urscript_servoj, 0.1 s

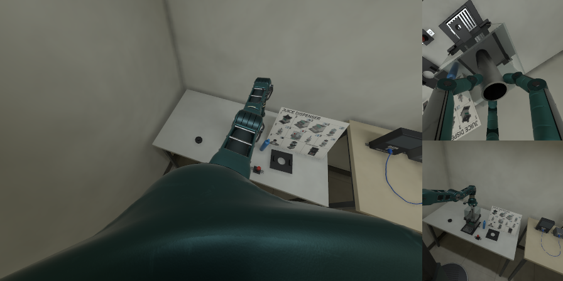R joints 33 58 31 -13 -108 -32, 560 -310 319, 29 -3 -96, 96 -3 29, 44, tips 0 -29 151, 27 15 152, -27 16 152. Torso joints 836. Base. Camera 94 -8 992, 47 -7 -88, -15 -99 0
servoj([0.5682, 1.0174, 0.5346, -0.2218, -1.8880, -0.5598])
rq_move(179)
set_thumb([0.000, -0.029, 0.151])
set_index([0.027, 0.015, 0.152])
set_middle([-0.027, 0.016, 0.152])
set_torso([0.836])
set_base([0.000, 0.000, 0.0000])

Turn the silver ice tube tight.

servoj([0.5764, 1.0311, 0.5084, 0.0048, -1.9346, 0.0037])
rq_move(204)
set_thumb([0.000, -0.013, 0.145])
set_index([0.006, 0.003, 0.142])
set_middle([-0.003, 0.002, 0.141])
